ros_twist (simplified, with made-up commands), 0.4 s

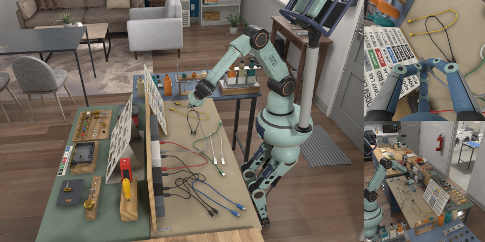R 500 4 1051, 18 -62 -76, -20 74 -65, 5, tips 0 -5 144, 13 5 147, -13 5 147. Base. Camera 707 1479 1965, -8 -82 -57, -99 11 -2

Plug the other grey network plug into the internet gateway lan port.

twist: {linear: {x: 0.052, y: 0.265, z: 0.048}, angular: {x: -0.05, y: -0.04, z: 0.88}}
gripper: {position: 0.000}
thumb: {thumb_x: 0.000, thumb_y: 0.000, thumb_z: 0.000}
index: {index_x: 0.000, index_y: 0.000, index_z: 0.000}
middle: {middle_x: 0.000, middle_y: 0.000, middle_z: 0.000}
cmd_vel: {linear: {x: 0.000, y: 0.000}, angular: {z: 0.000}}
